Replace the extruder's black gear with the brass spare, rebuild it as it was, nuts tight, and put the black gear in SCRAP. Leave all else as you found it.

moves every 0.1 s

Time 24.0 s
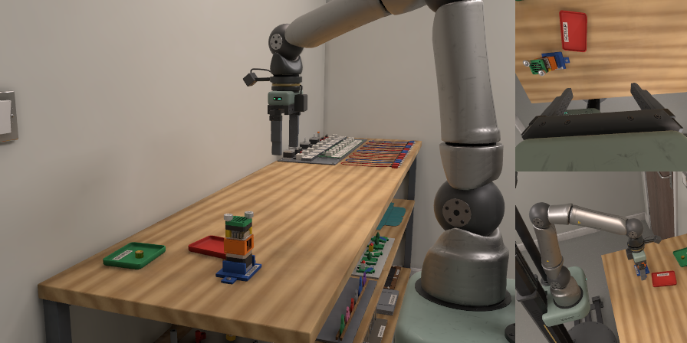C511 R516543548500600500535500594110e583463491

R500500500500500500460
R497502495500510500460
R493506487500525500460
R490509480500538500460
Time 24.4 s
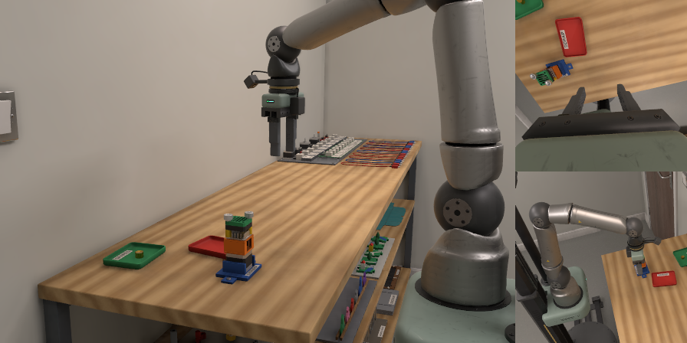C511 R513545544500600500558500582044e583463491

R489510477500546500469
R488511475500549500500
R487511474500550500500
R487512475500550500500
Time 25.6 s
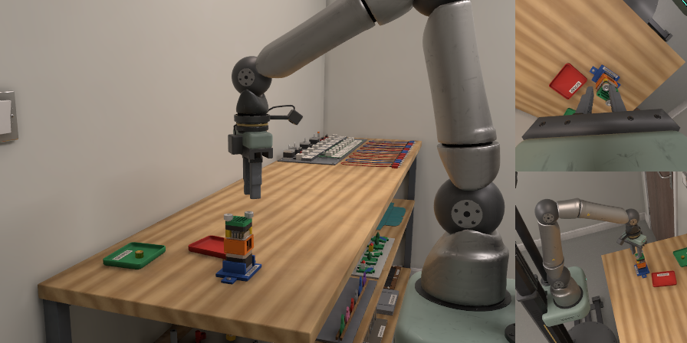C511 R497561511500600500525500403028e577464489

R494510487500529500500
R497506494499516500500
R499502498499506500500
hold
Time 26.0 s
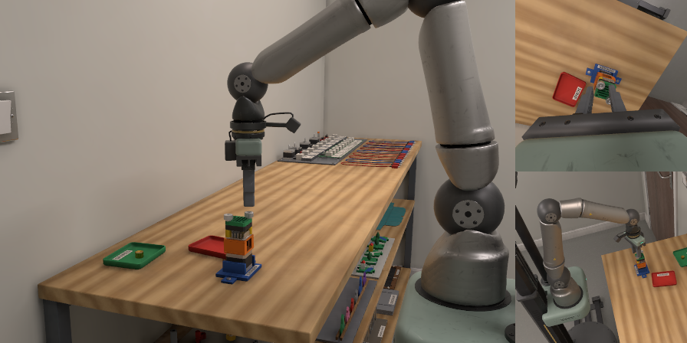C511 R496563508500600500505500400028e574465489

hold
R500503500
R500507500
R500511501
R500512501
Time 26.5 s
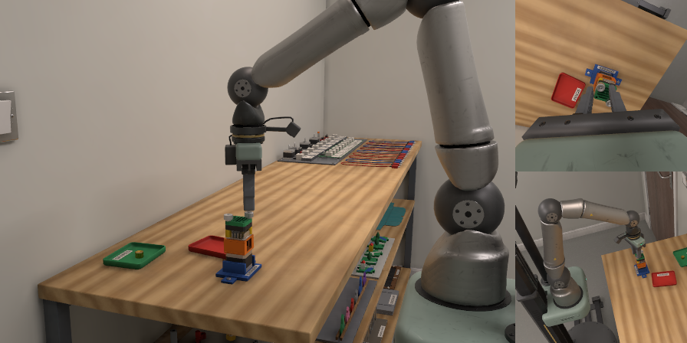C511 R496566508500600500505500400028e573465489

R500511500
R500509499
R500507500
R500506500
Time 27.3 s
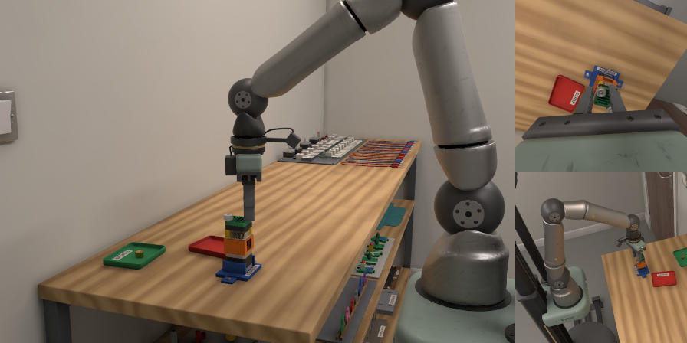C511 R496571508500600499504499400028e571465490

hold
hold
hold
hold
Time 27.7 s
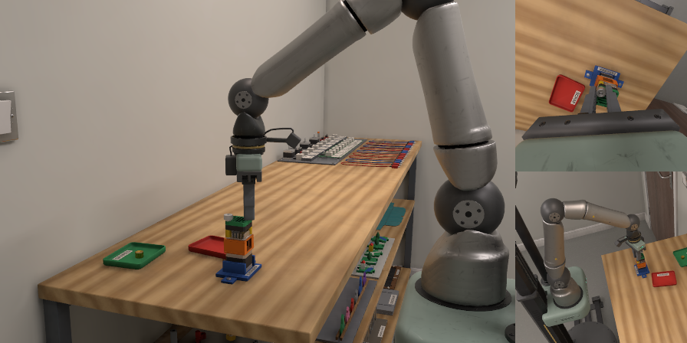C511 R496571508500600500504500400017e571465490

hold
R500502500500496500500
R500502500500477500500
R500502500500456500500
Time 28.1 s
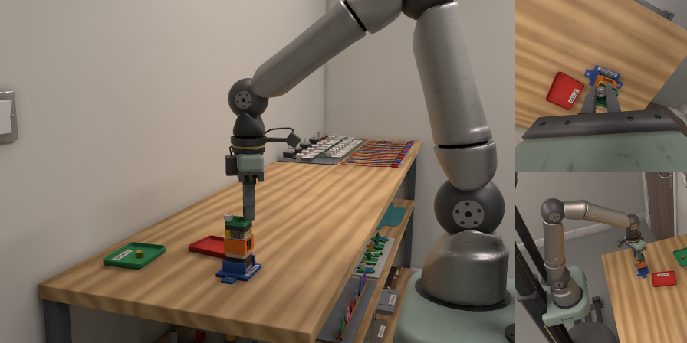C511 R496571508500600500519500402017e571465490

R500502500500447500500
R500502500500445500500
R500502500500444500500
R500502499500444500500
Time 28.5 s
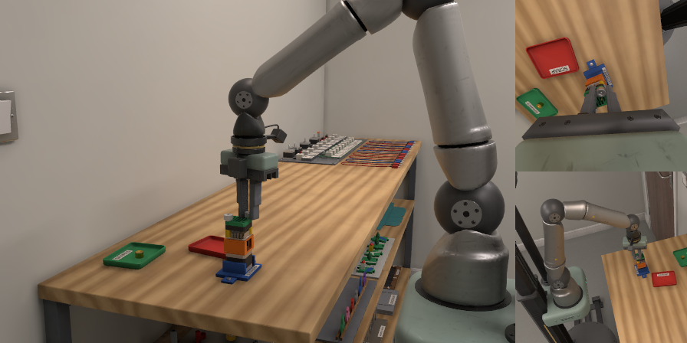C511 R496571508500600500585500447017e572465491

R500502500500444500500
R500502499500444499500
R500502499500444499500
R500502499500444499500
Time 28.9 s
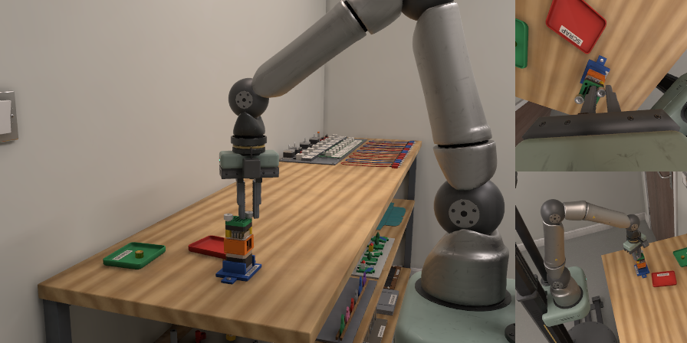C511 R496571509500600500596500527016e572465492

R500502499500444500500
R500502499500444500500
R500502499500444500500e500501507
R500502499500444500500
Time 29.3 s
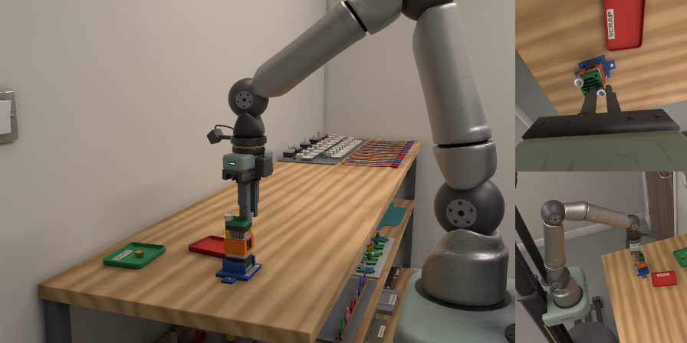C511 R496571508500600500544500590016e572465493

R500502499500444500500
R500501500500445500500
R500501500500445500500
R500500500501445500500
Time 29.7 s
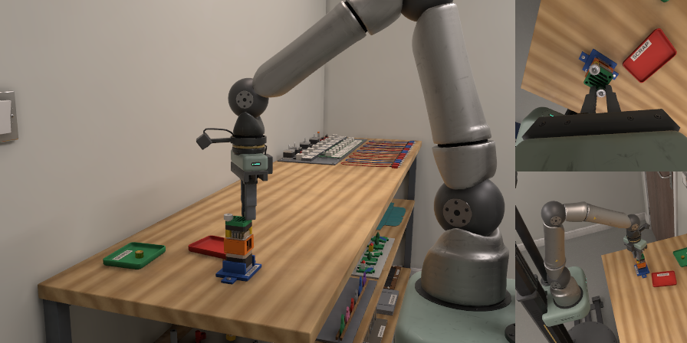C511 R496571508500600500463500593016e572466495

R500500500501445500500
R500499500500445500500
R500499500500445500500
R500498500500445500500
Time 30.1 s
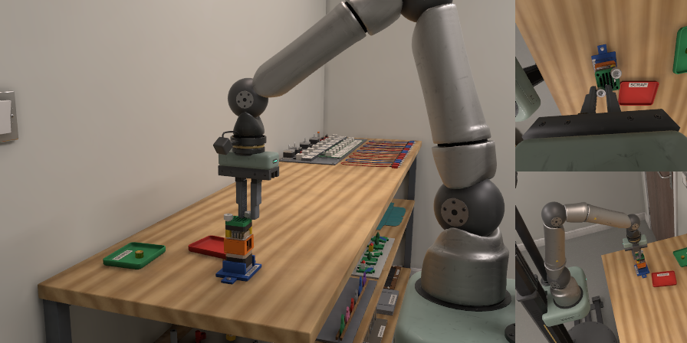C511 R496571508500600500406500534016e573466496

R500498500500445500500
R500498500500446500500
R500498500500446500500
R500498500500446500500
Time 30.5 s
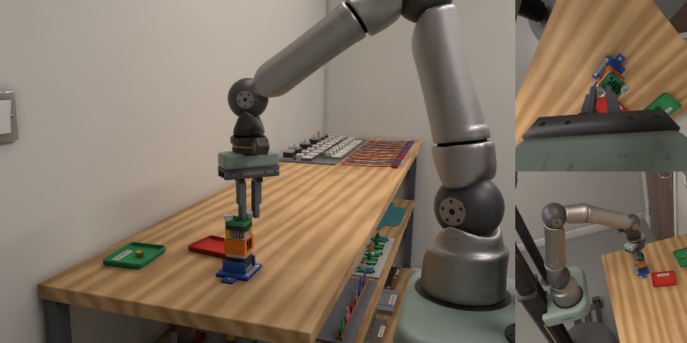C511 R496571508500600500412500453016e573466498

R499498500500445500500e503501508
R499498500500449500512
R499498500500469501500
R500499500500489500500
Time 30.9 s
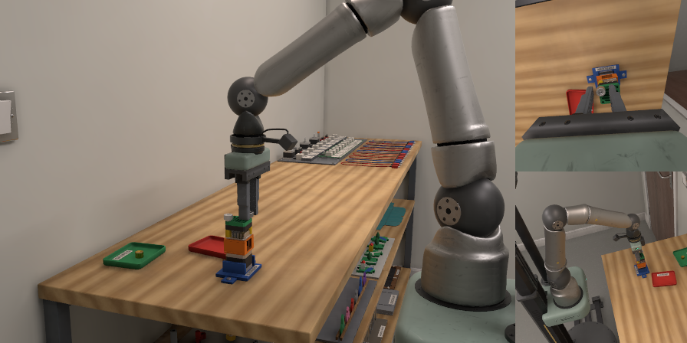C511 R496570508500600500462500408028e574466500

hold
R500501500500504500500
R500500500500524500500
R500500500500544500500
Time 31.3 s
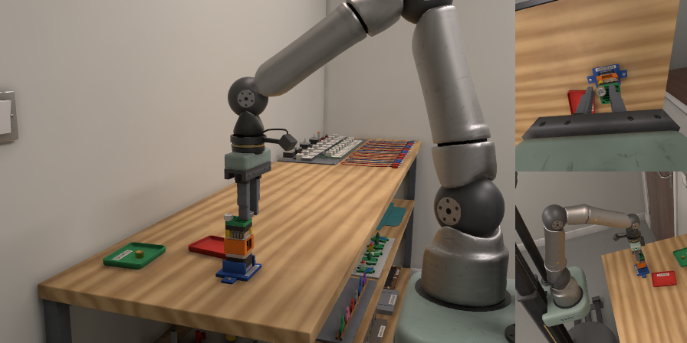C511 R496570508500600500449500414028e574466500

R500500500500553500500
R501500500500555500500
R500499500500554500500
R500499499500554500500
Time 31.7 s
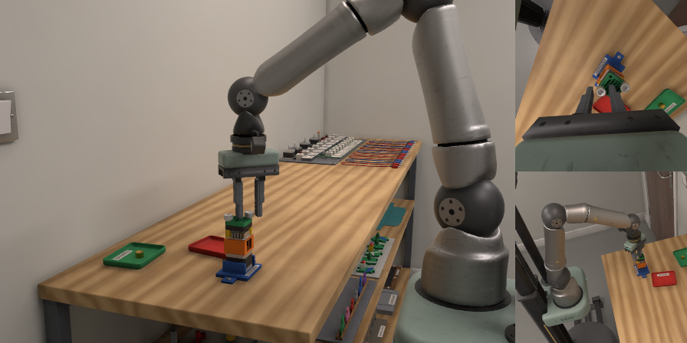C511 R496570508500600500402500479028e573466497

R500500500500554500500
R500500500500555500500
R500500500500555500500
R500500500500554500500
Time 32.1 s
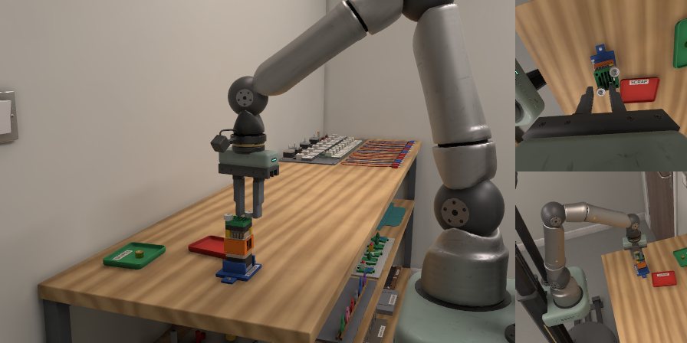C511 R496570508500600500419500558028e573466495

R500500500500554500500
R500500500500555500500
R500500500500555500500
R500499500500554500500
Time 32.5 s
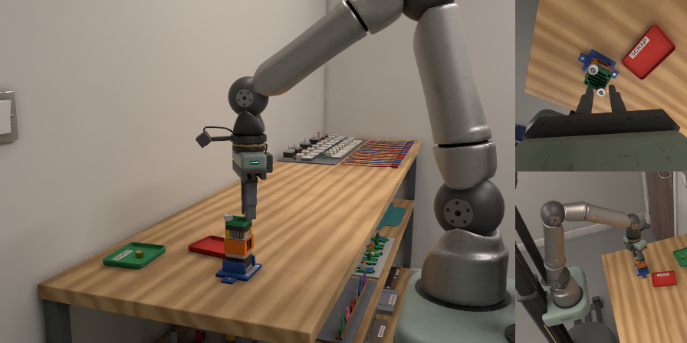C511 R496570508500600500489500599028e573466494

R500499500500554500500
R500500500500554500500
R500500500500555500500
R500500500500555500500
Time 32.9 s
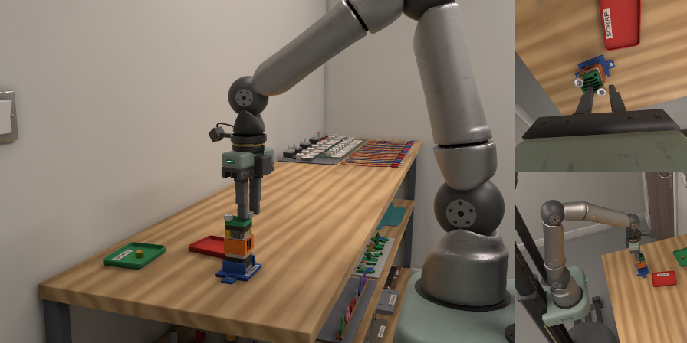C511 R496570508500600500566500575028e573465492

R500500500500554500500
R500500500500554500500
R500499500500555500500
R500499500500555500500
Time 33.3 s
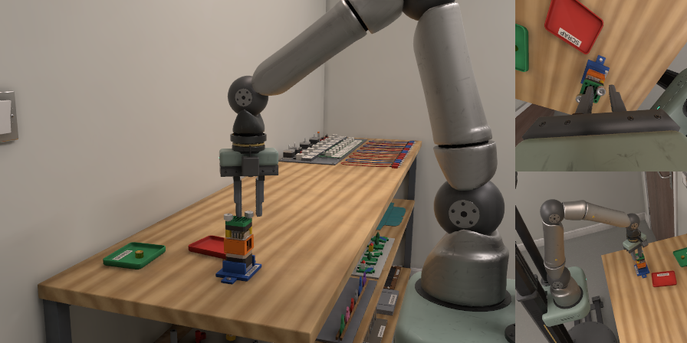C511 R496569508500600500600500501028e572465491

R500500500500554500500
R500500500500554500500
R500500500500555500500
R500500500500555500500
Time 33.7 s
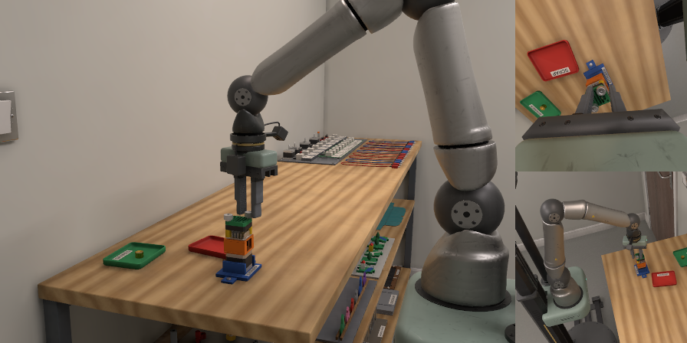C511 R496569508500600500567500426028e572465490

R500500500500554501500
R500500500500550500500
R500500500500531500500
R500500500500511500500
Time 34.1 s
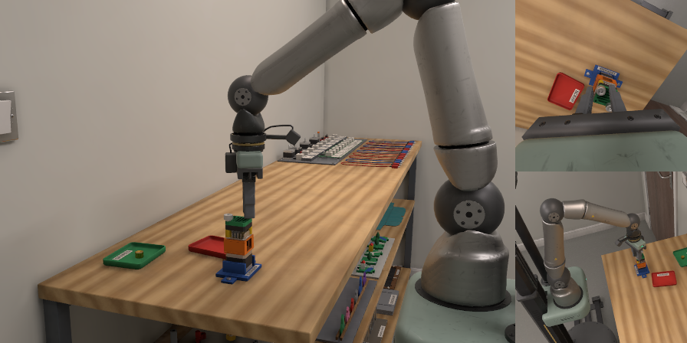C511 R496569508500600500506500400028e572465489

hold
R500500500
R499500500500500500472
hold
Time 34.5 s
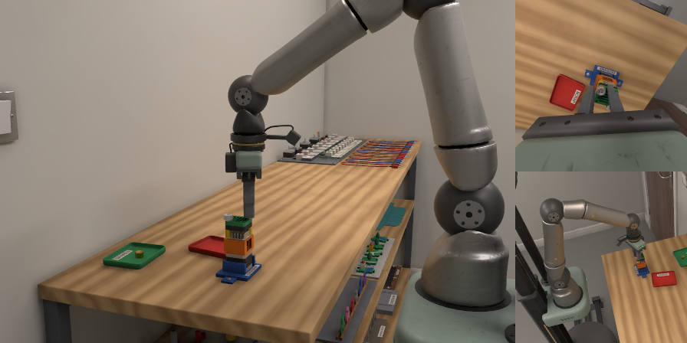C511 R496569508500600500504500400017e572465489

R500500500
hold
R500500500500496500500
R500500500500476500500
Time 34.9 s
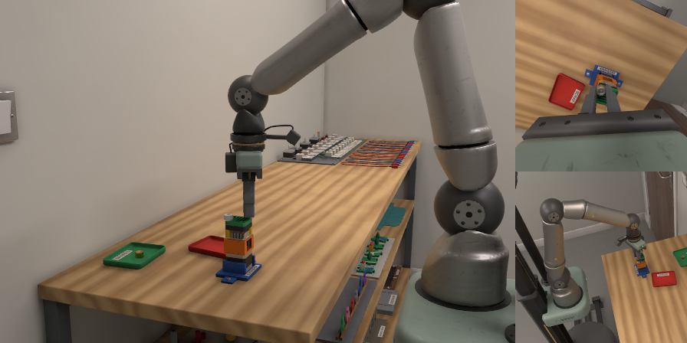C511 R496569508500600500511500401016e572465489

R500500500500456500500
R500501500500447500500e501500506
R500501500500445500500
R500501500500446500500
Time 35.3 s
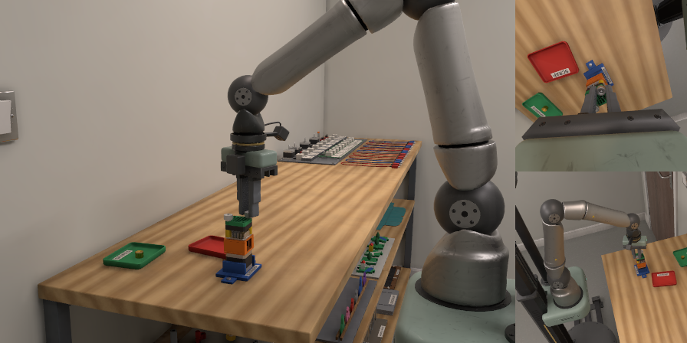C511 R496569508500600500579500439016e572465491

R500501500500446500500
R500501500500445500500
R500501500500445500500
R500501500500446500500
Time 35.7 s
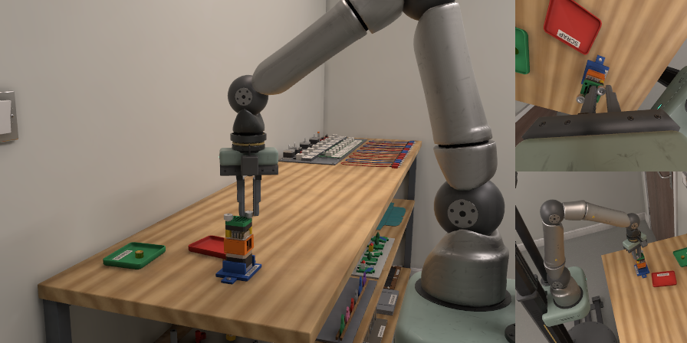C511 R496569508500600500598500518016e572465492

R500501500500446500500
R500501500500445500500
R499501500500445500500
R499501500500446500500
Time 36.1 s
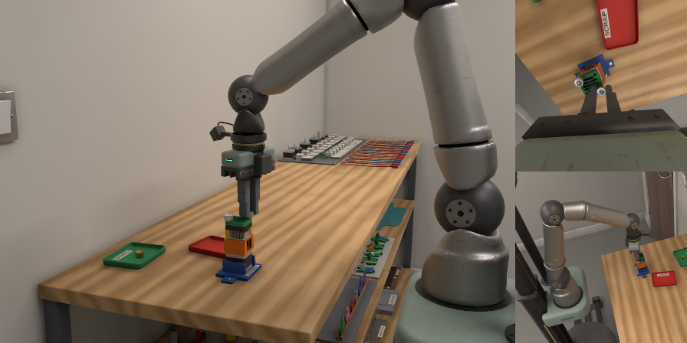C511 R496569508500600500553500585016e573465493

R499501500500446500500
R499501500500445500500
R499501500500445500500
R499501500500446500500
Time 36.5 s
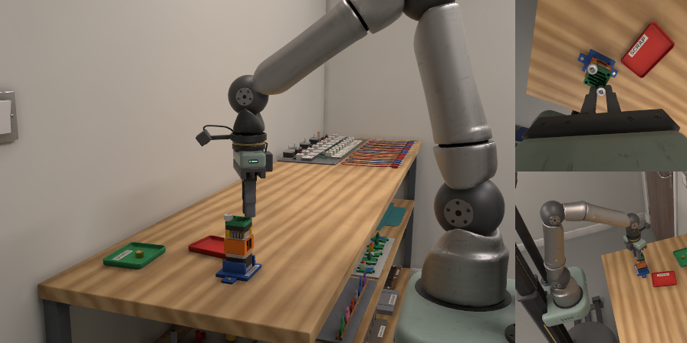C511 R496569508500600500472500596016e573465494

R499501500500446500500
R499501500500445500500
R499501500500445500500
R499501500500446500500e501501507
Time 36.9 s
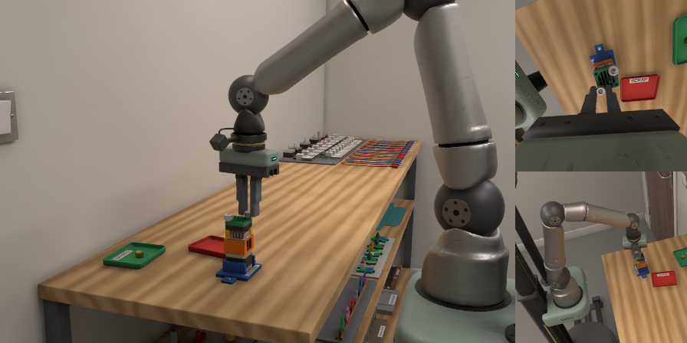C511 R496569508500600500410500543016e573465495

R499501500500445500500
R500501500500445500500
R500501499500446500500
R500501499500446499500
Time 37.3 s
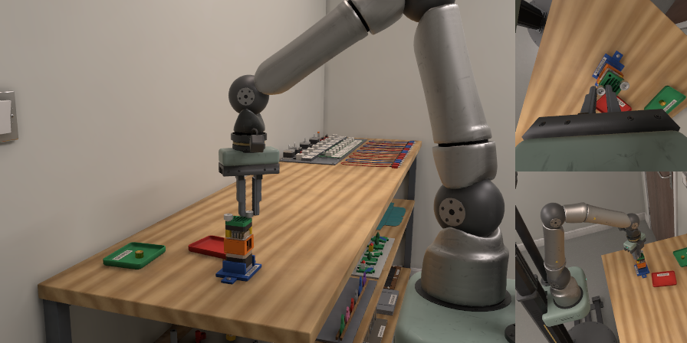C511 R496569508500600500407500463016e574466497

R500501500500445499500
R500501500500445500500
R500501500500449500512
R500501500500469500500
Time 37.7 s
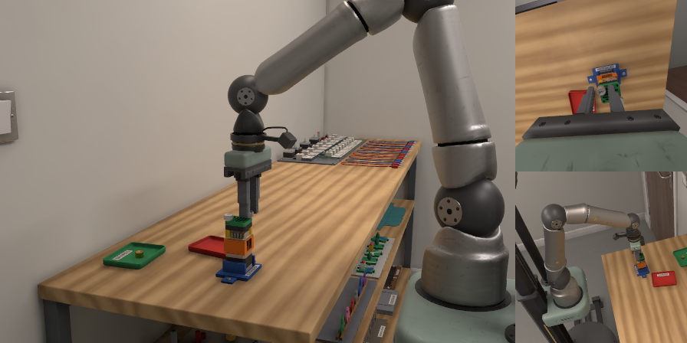C511 R496569508500600500460500409029e574466499

R500501499500489500500
hold
R500500500500504500500
R499500501500524500500
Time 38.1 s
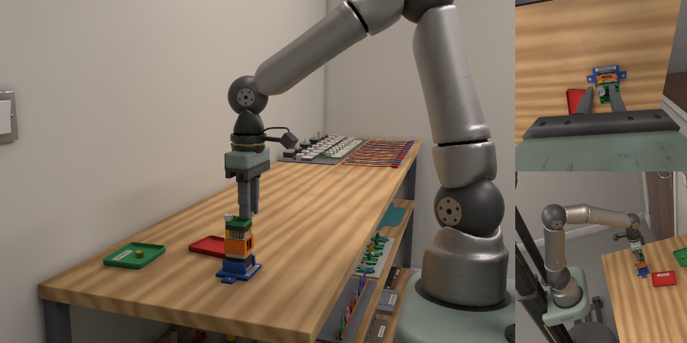C511 R496570508500600500457500410028e574466499

R499500500500544500500
R500500500500553500500
R501500500500555500500
R500500500500554500500
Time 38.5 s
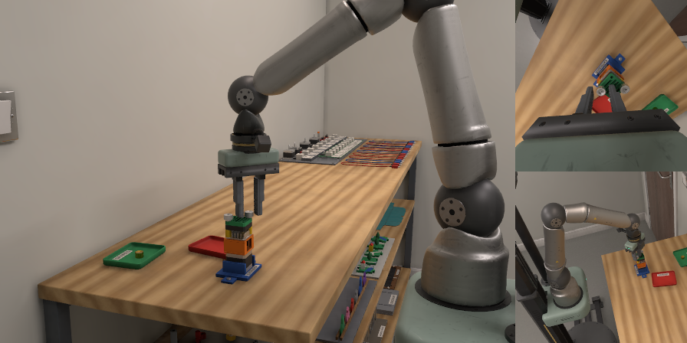C511 R496570508500600500405500469028e574466497

R500500500500554500500
R500500500500555500500
R500500500500555500500
R500500500500554500500
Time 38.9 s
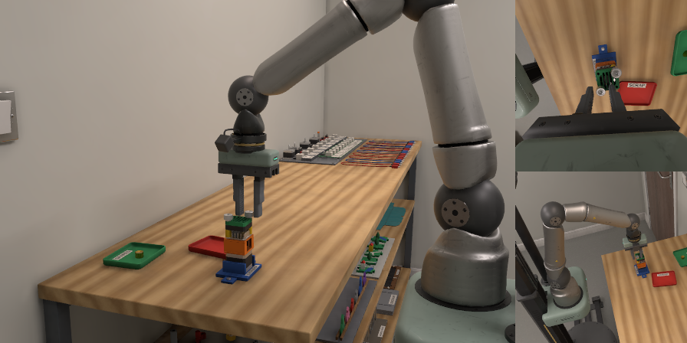C511 R496569508500600500413500549028e573466495

R500500500500554500500
R500500500500555500500
R500500500500555500500
R500500500500554500500
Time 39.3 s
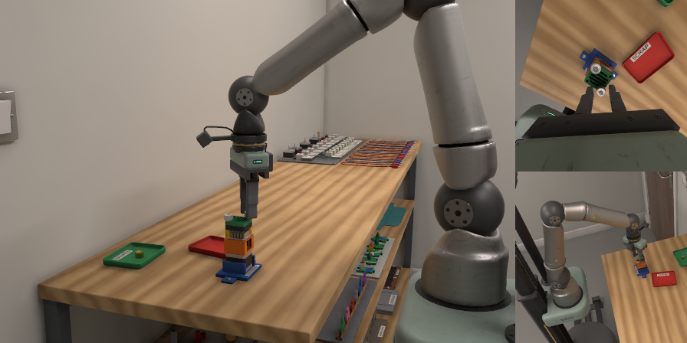C511 R496570508500600500478500598028e573465494

R500500500500554500500
R500500500500555500500
R500500500500555500500
R500500500500554500500
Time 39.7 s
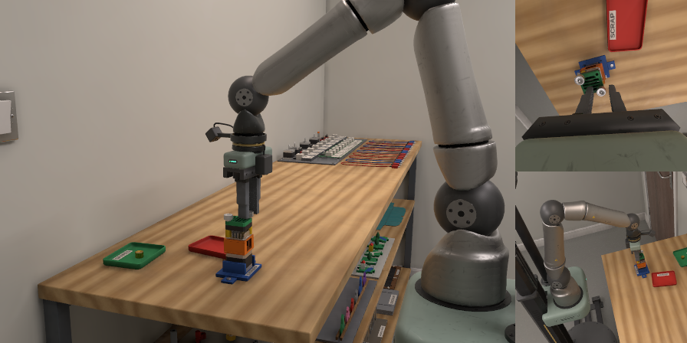C511 R496570508500600500558500581028e573465492

R500500500499554500500
R500500500499554500500
R500500500500555500500
R500500499500555500500
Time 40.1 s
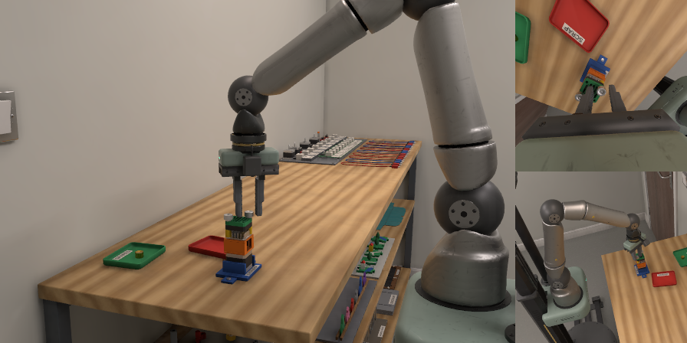C511 R496569508500600500599500511028e572465491

R500500500500554500500
R500500500500554500500
R500500500500555500500
R500500500500555500500
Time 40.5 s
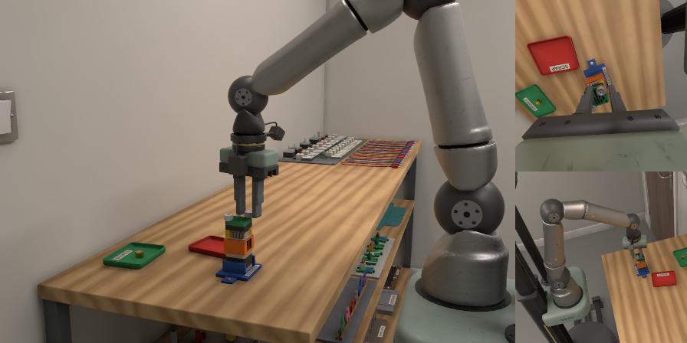C511 R496569508500600500575500434028e572465490

R500500500500554500500
R500500500500554500500e500499502
R500500500500550500500
R500500501500532500500
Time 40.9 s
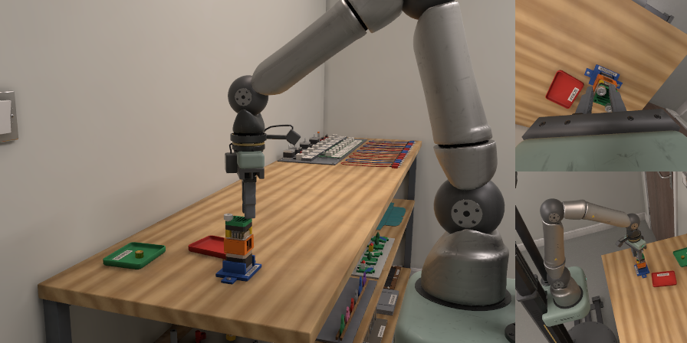C511 R496569508500600500508500400028e572465490

R500500499
hold
hold
R500500500500500500471
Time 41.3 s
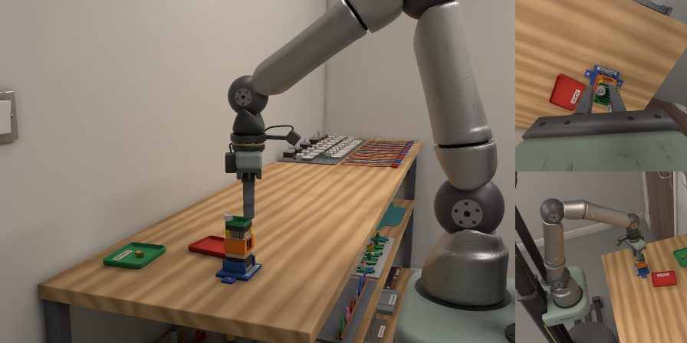C511 R496569508500600500504500400026e572465490

hold
hold
hold
R500500500500487500500
R500500500500465500500
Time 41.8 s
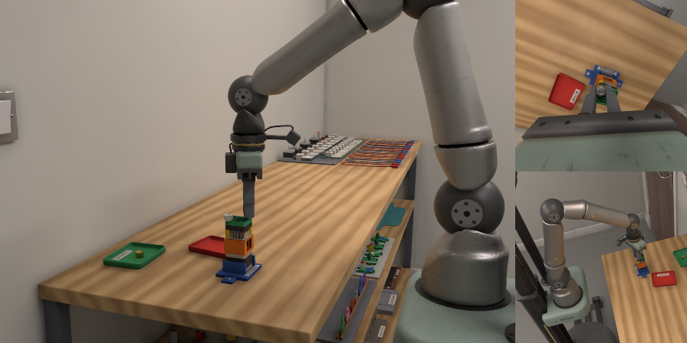C511 R496569508500600500512500401016e572465490

R500500500500450500500
R500500500500446500500
R500500500500446500500
R500500500500446500500
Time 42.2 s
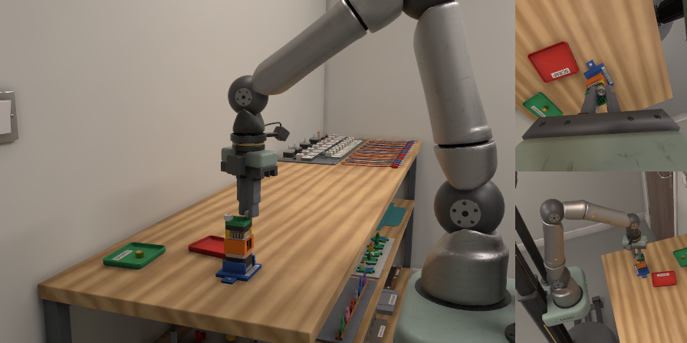C511 R496569508500600500579500439016e572465491

R500500500500445500500
R500500500500445500500
R500500500500446500500
R500500500500446500500
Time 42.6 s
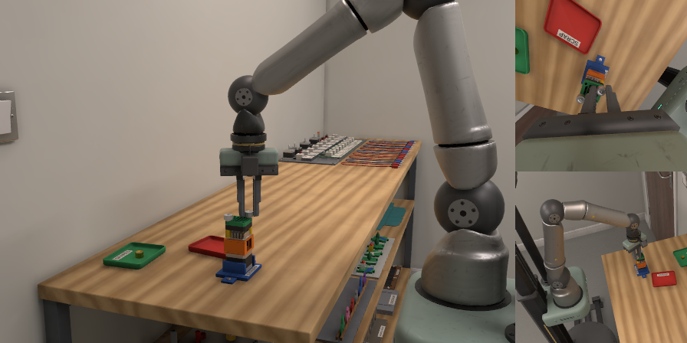C511 R496569508500600500598500518016e572465492

R500500500500445500500
R500500500500445500500
R499500500500446500500
R499500500500446500500
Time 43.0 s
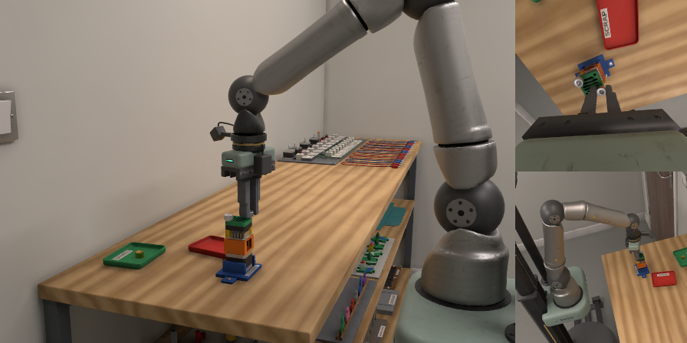C511 R496569508500600500553500585016e573465493

R499500500500445500500
R499500500500445500500
R499500500500445500500
R499500500500445500500
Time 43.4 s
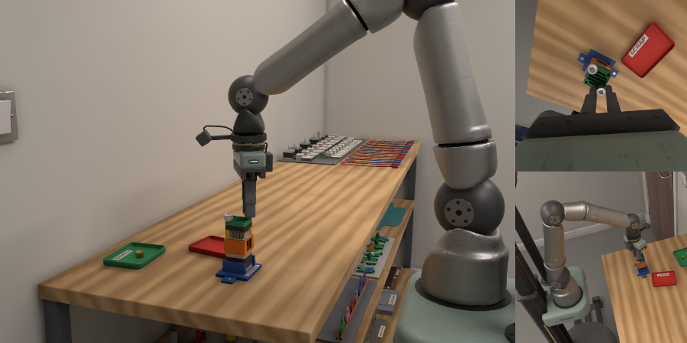C511 R496569508500600500472500596016e573465494

R499500500500446500500
R499500500500446500500e502501506
R499500499500445500500
R500500499500445500500
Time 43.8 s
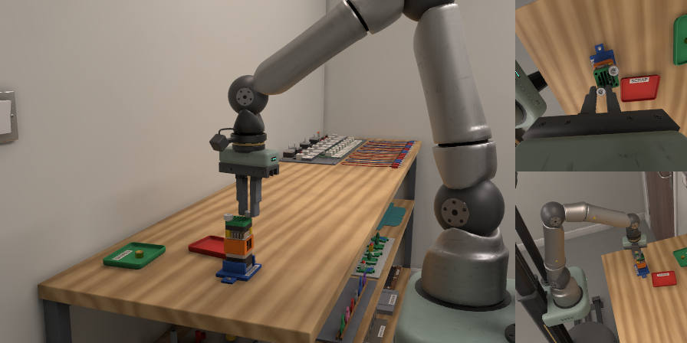C511 R496569508500600500410500543016e573466496

R500500499500446500500
R500500499500446500500
R500500499500445500500
R500500499500445500500
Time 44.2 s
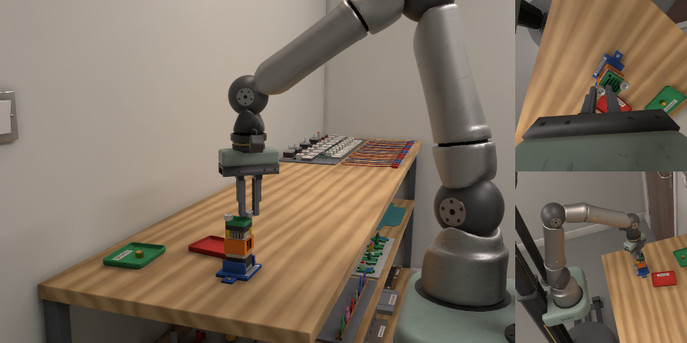C511 R496569508500600500407500462016e574466497

R500500499500445500500
R500500500500446500500
R500500500500458500512
R500500500500480500500
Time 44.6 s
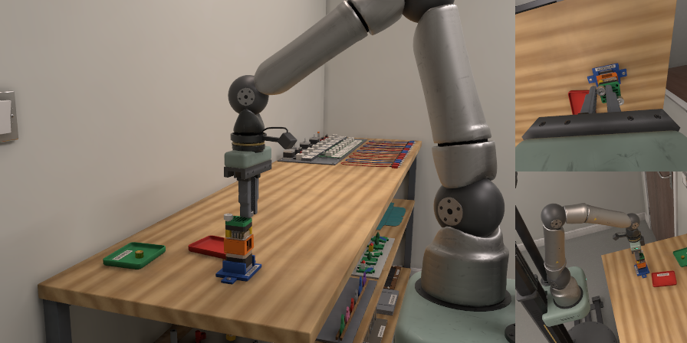C511 R496569508500600500459500409025e574466499

hold
hold
R500500500500513500500
R500500500500535500500
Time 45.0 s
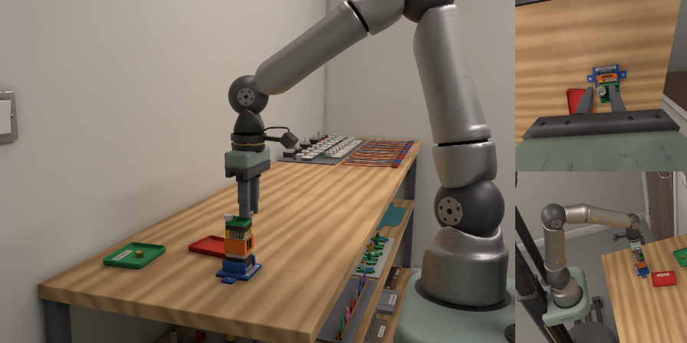C511 R496569508500600500456500410028e574466499

R500500500500550500500
R500500499500554500500
R500500500500554500500
R500500500500555500500
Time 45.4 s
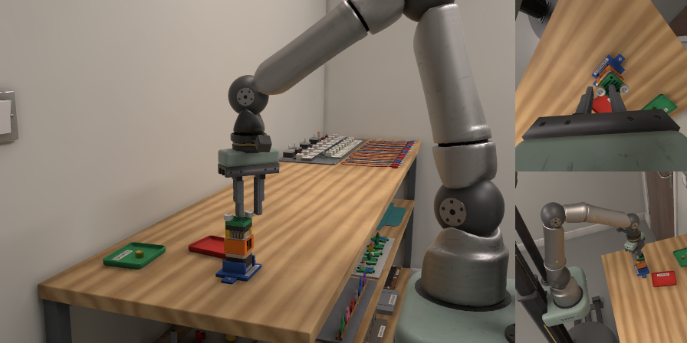C511 R496569508500600500405500468028e574466496

R500500500500555500500
R500500500500554500500
R500500500500554500500
R500500500500554500500
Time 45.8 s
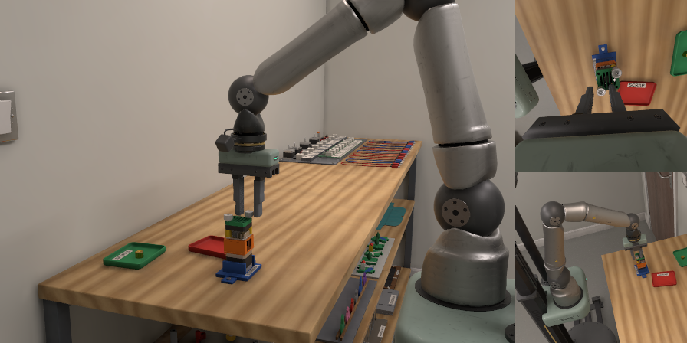C511 R496569508500600500413500549028e573465495

R500500500500555500500
R500500500500555500500
R500500500500554500500
R500500500500554500500
